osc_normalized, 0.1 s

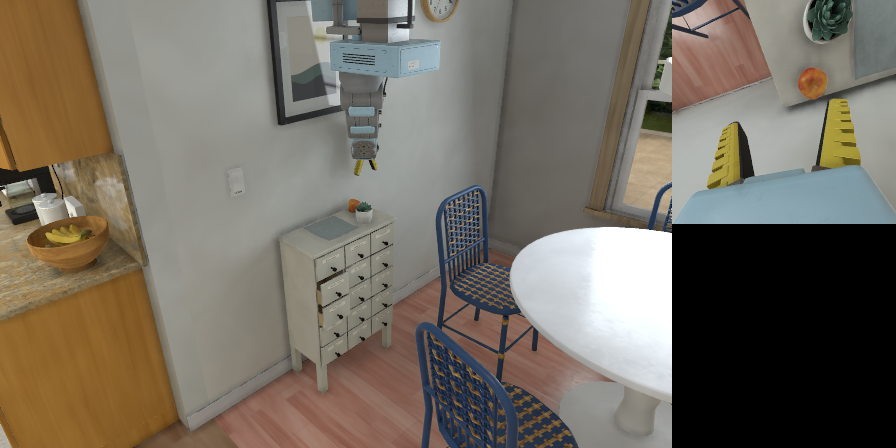R 554 -458 1028, 0 0 -100, 5 100 0, 92. Base. Camera -1100 1193 1857, 68 -59 -43, -67 -74 -4

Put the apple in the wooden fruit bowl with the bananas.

[0.025, 0.106, -0.070, 0.000, 0.000, 0.000, -1.00, 0.000, 0.000, 0.000]
